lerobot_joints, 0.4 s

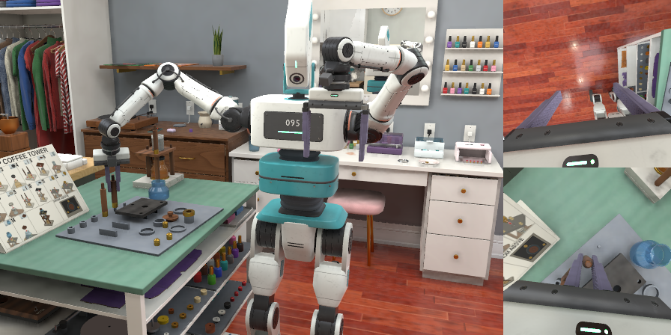R joints 8 122 -55 91 113 -59 121, 176 -704 104, -23 -18 -96, -60 80 0, 21. L joints 138 25 -123 72 -47 97 -144, 497 195 375, 0 0 -100, 0 -100 0, 128. Torso joints 391. Base. Camera 1695 383 654, -92 -31 -25, -32 95 0
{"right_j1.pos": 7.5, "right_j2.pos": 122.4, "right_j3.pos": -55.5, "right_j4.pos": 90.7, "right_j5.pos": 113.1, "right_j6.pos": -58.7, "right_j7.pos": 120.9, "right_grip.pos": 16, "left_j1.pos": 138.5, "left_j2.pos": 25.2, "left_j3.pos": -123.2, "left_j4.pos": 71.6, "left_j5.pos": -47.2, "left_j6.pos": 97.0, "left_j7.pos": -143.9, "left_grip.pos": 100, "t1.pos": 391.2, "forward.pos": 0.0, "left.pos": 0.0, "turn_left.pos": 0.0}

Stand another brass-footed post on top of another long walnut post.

{"right_j1.pos": 14.8, "right_j2.pos": 128.1, "right_j3.pos": -61.4, "right_j4.pos": 88.8, "right_j5.pos": 116.8, "right_j6.pos": -62.1, "right_j7.pos": 110.0, "right_grip.pos": 9, "left_j1.pos": 138.5, "left_j2.pos": 25.2, "left_j3.pos": -123.2, "left_j4.pos": 71.7, "left_j5.pos": -47.2, "left_j6.pos": 97.0, "left_j7.pos": -143.9, "left_grip.pos": 100, "t1.pos": 391.3, "forward.pos": -0.2, "left.pos": 0.0, "turn_left.pos": 0.0}
